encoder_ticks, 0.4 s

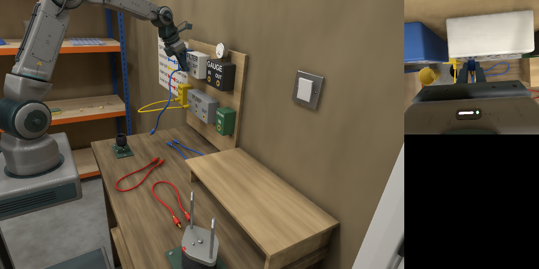R joints -31 24 -19 84 0 47 17, 666 155 338, 46 -1 -89, -3 -100 0, 15. Torso joints 516. Camera 127 -888 582, 47 77 -43, 86 -51 5
1691,2316,1827,3007,2051,2581,2240,15,516

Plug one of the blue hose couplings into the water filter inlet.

1690,2312,1826,3010,2050,2585,2241,0,516
